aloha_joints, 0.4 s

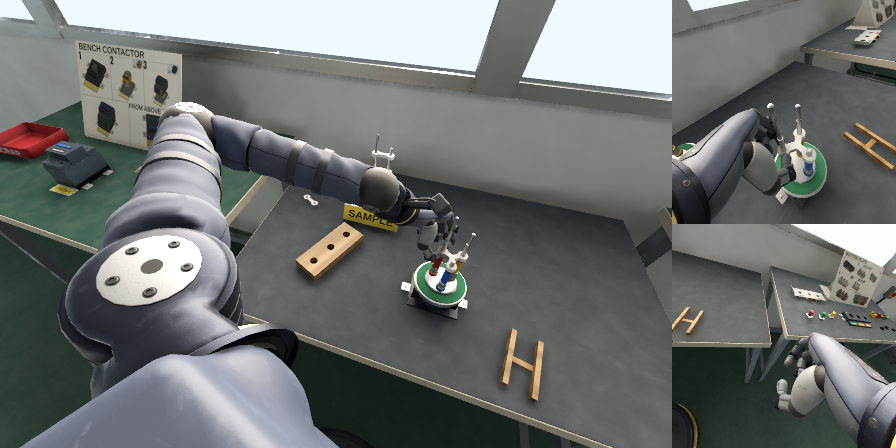R joints 26 132 -48 131 135 -20 -6, 360 -399 241, 0 26 -97, 100 0 0, 11, tips 17 28 106, 18 66 108, 6 43 74, -10 40 66, -21 39 59. L joints 80 70 -97 124 48 -39 82, 496 189 139, 3 -47 -88, -100 -2 -2, 6, tips 18 -31 107, 18 -60 108, 6 -45 62, -10 -43 56, -22 -41 51. Torso joints 673. Base. Head 50 47. Camera 102 61 605, 44 52 -73, 76 -65 0
[1.391, 1.227, -1.689, 2.169, 0.843, -0.681, 1.439, 0.07, 0.018, -0.031, 0.107, 0.018, -0.060, 0.108, 0.006, -0.045, 0.062, -0.010, -0.043, 0.056, -0.022, -0.041, 0.051, 0.451, 2.302, -0.830, 2.279, 2.356, -0.341, -0.106, 0.12, 0.017, 0.028, 0.106, 0.018, 0.066, 0.108, 0.006, 0.043, 0.074, -0.010, 0.040, 0.066, -0.021, 0.039, 0.059, 0.673, 0.000, 0.000, 0.000, 0.865, 0.818]

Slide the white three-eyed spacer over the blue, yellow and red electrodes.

[1.374, 1.224, -1.690, 2.163, 0.821, -0.672, 1.450, 0.00, 0.018, -0.034, 0.105, 0.020, -0.053, 0.104, 0.006, -0.045, 0.062, -0.010, -0.043, 0.056, -0.021, -0.041, 0.051, 0.451, 2.302, -0.831, 2.279, 2.356, -0.341, -0.107, 0.11, 0.017, 0.029, 0.106, 0.018, 0.066, 0.108, 0.006, 0.043, 0.074, -0.010, 0.040, 0.065, -0.021, 0.039, 0.059, 0.673, 0.000, 0.000, 0.000, 0.865, 0.818]
